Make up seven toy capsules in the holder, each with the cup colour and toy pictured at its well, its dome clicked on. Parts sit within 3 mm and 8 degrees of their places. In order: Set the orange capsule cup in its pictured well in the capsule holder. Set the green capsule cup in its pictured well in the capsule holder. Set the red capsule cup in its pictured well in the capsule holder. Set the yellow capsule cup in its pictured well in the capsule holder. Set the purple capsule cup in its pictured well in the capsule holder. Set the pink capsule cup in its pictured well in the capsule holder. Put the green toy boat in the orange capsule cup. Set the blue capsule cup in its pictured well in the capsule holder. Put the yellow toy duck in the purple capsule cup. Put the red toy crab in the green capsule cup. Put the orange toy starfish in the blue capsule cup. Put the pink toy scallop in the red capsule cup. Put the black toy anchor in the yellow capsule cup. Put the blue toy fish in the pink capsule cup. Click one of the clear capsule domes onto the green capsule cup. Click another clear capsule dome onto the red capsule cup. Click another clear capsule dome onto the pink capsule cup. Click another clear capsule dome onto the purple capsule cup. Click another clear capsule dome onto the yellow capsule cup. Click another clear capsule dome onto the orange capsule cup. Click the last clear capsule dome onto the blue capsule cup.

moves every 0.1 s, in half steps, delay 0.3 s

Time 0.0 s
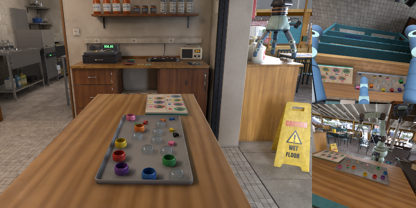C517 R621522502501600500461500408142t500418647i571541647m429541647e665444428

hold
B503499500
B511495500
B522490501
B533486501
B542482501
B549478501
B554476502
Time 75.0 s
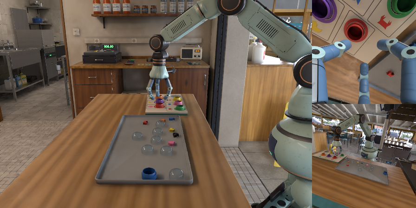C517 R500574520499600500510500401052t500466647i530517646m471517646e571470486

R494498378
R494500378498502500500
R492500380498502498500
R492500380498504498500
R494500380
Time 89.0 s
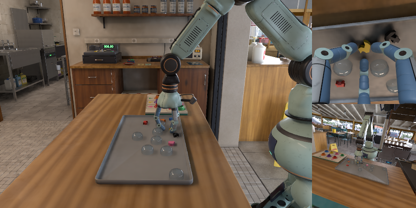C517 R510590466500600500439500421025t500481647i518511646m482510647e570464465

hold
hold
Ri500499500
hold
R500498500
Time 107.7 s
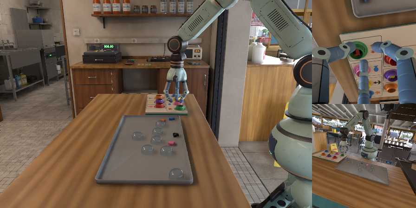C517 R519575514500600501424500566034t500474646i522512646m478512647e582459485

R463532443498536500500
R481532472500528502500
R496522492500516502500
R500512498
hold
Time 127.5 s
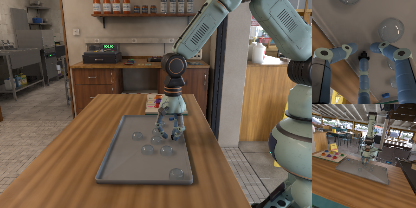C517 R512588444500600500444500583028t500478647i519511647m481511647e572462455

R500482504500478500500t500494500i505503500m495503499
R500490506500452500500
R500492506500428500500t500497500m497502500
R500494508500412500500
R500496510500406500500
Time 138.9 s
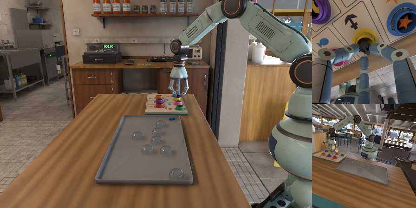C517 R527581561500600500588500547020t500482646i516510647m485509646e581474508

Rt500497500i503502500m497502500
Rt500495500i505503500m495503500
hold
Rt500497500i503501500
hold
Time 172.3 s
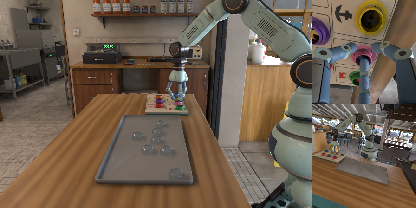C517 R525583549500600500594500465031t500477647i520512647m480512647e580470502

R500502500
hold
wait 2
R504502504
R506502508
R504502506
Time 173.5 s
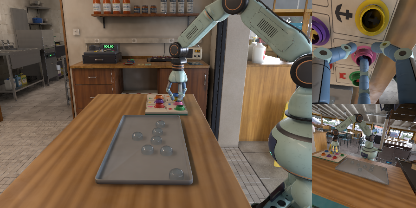C517 R525584549500600500594500465031t500477647i520512647m480512647e579471502

R500502500
hold
R500502500
R500504500
hold
R498502498m499500500
hold
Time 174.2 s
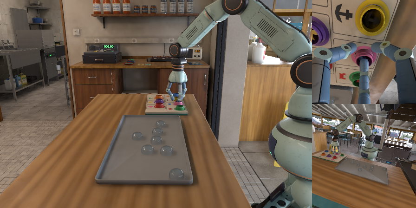C517 R525584549500600500594500465030t500477647i520512647m480512646e579471502

R498502498m499500501
hold
Rm498500501
hold
hold
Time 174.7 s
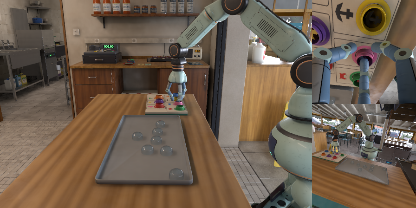C517 R525584548500600500594500465030t500477647i520512647m481511646e579471502

R498502500m497501501
R498502498
Rm497501502
R502502500m496501502
R504502502
R504502504
R504502504
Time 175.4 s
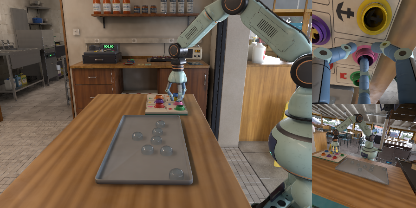C517 R525584548500600500594500465030t500477647i520512647m481512646e579471502

R504504504
R506502504
R506502504
R504504504m499503501
R504502504500500500500m500503501
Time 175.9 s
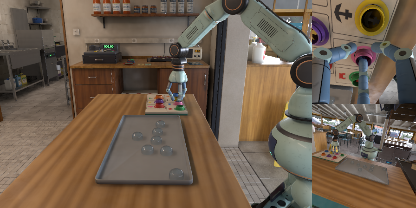C517 R526584549500600500594500465031t500477647i520512647m478510647e580471502

hold
Rm500503500
Rm500502500
hold
R500502500
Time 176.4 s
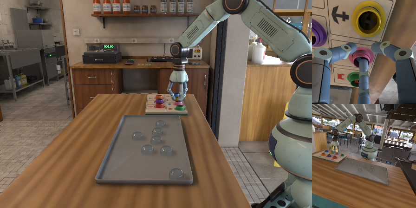C517 R527584550500600500594500465031t500477647i520512647m479512647e580470503

hold
hold
hold
Rm499500501
R498500498
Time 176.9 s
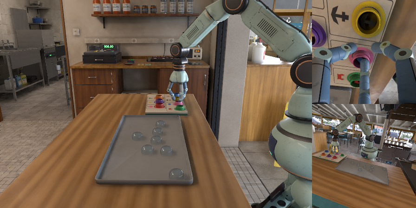C517 R527584550500600500594500465031t500477647i520512647m480513647e580471503

R496500496
R494502496m498500500
R494502496m498499500
R494502496
R494500496
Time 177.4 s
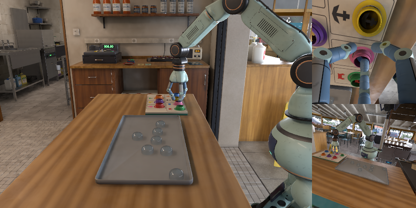C517 R526584549500600500594500465031t500477647i520512647m480512647e580471503

R494500496m498500501
R496502496
hold
R498502498
hold
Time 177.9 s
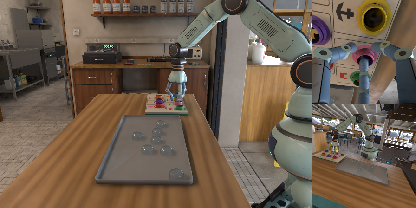C517 R525584548500600500594500465031t500477647i520512647m480512647e579471502

hold
Rm497500501
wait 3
R508502510
R516502518m497501501
R514502516
R506500506m499503501
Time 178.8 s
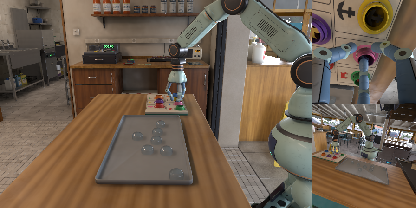C517 R524584548500600500594500465031t500477647i520512647m479511647e579471502

R502492500m501501500
R502488498
R504490488m502499499
R506496478
R504498482
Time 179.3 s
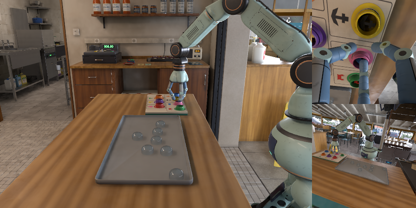C517 R527584550500600500594500465032t500477647i520512647m478512647e580470503

hold
hold
hold
R492500502500476502500
R486500502502450502500
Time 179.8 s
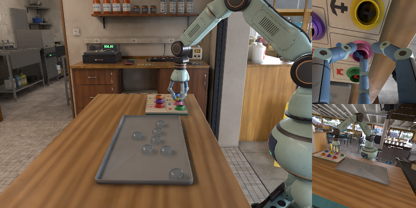C517 R528582547500600500594500465031t500477647i520512647m479512647e581468501

R484500504504440502500
R484500506504438502500
R486500504504438502500
R488500502504442502500
R492504502502464502500
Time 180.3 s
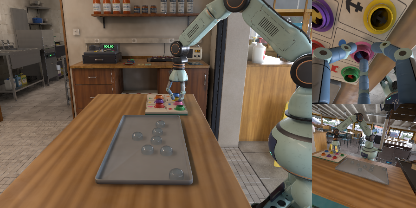C517 R525582548499600501600501500031t500477647i520512647m479512647e580469501

R498510500
R500508500
R500504500500500500500
hold
hold
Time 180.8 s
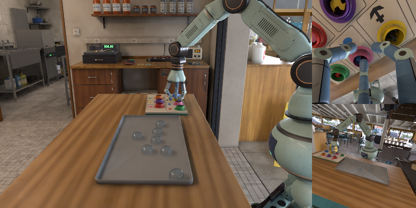C517 R522583548497600502594502533031t500477647i520512647m479512647e579470501

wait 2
R500502502
R498504504
R498508502
R500510500502500500500
hold
R500502500
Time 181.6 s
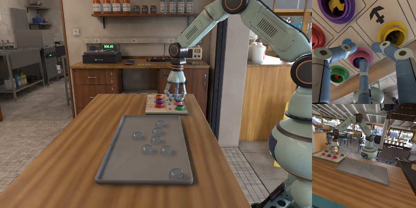C517 R522585549497600502594502533031t500477647i520512647m479512647e579471502

hold
hold
hold
R500500498
hold
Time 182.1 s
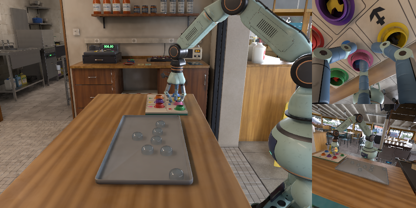C517 R522586549497600503594502533031t500477647i520512647m479512646e578471502

R498498498
R498496498
hold
R500498498
R500498498
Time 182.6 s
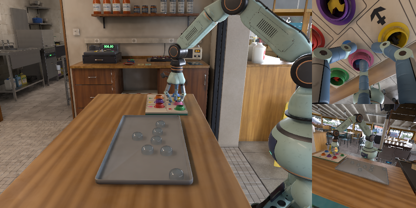C517 R522585548497600503594502533031t500477647i520512647m480512646e578471502

hold
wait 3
R500502502498500498500
R500504502
R500506502500500500500
hold
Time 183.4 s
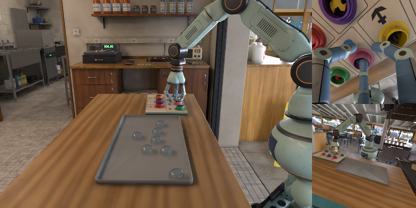C517 R522585548497600503594502534031t500477647i520512647m480512646e578471502

hold
hold
hold
R500500498
R498498498
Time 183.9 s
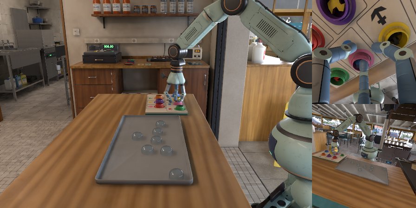C517 R522586548497600503594502533031t500477647i520512647m480511646e578471502

R498494498
Rm500500501
hold
hold
R500498500
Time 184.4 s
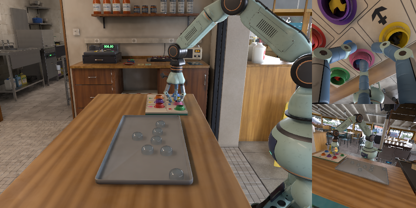C517 R522585548497600503594502534031t500477647i520512647m480512646e578471502

R498498498m500500499
R498498496
R498498496
R496498496
hold
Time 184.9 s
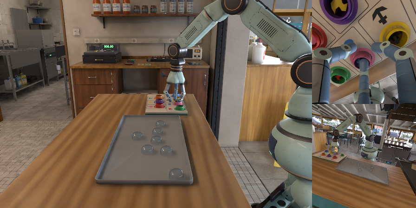C517 R522585547497600503594502534030t500477647i520512647m480512646e578471501

R498502498
hold
Rm498499501
hold
hold
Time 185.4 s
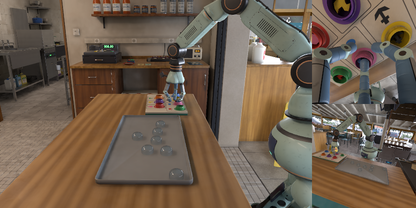C517 R521584547497600503594502534030t500477647i520512647m481513646e578471501

R500498498500500502500
Rm497498501
R500498498
R498498498m497499501
hold
R498500496m496499501
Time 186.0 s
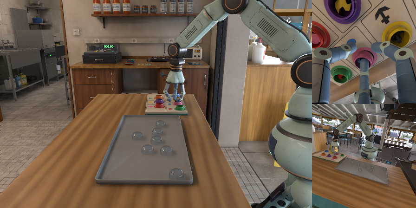C517 R521584547496600503594502534030t500477647i520512647m481512646e578470501

hold
hold
R498502498
Rm495498501
hold
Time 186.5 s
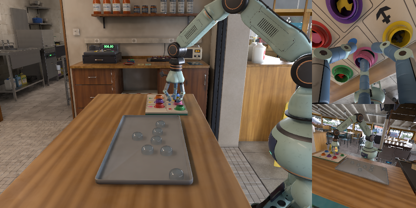C517 R521584546497600503594502534030t500477647i520512647m481512647e578470500

hold
Rm494497501
R500500498
R500498500502500500500
R500496500
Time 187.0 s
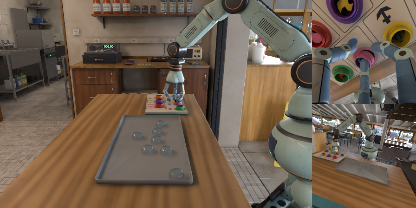C517 R521584546497600503594502534030t500477647i520512647m481513647e578470500

R500496500500500500500m495498500
R500496500
Rm498500500
R500498500m503502500
Rm504502500
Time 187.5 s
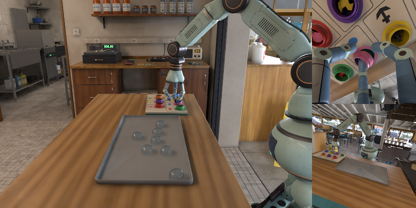C517 R521583546497600503594502534032t500477647i520512647m476509647e579470500

hold
hold
R498502494500480498500
R496504486502458498500
R494506486502452498500
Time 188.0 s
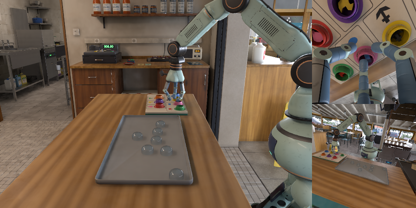C517 R521582546497600503594502534031t500477647i520512647m479511647e579469500

R494506490502454500500
R496508494500470500500
R500508498
hold
R502502504
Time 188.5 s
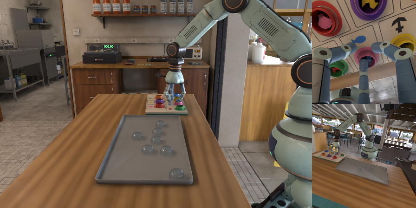C517 R519584543497600503575501566031t500477647i520512647m479511647e578470499

hold
hold
hold
R500502498
R500504498
